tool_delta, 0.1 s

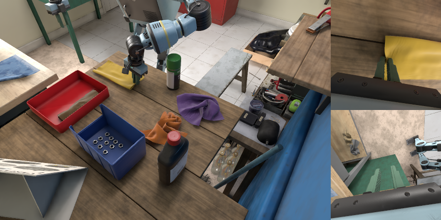R -567 606 1175, 4 100 -4, 60 1 80, 26. L -153 736 837, -9 99 6, -77 -10 63, 8. Base. Camera 750, -1 75 66, 100 1 0

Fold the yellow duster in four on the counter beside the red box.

R500500500 L499497504500499500499 B500500500
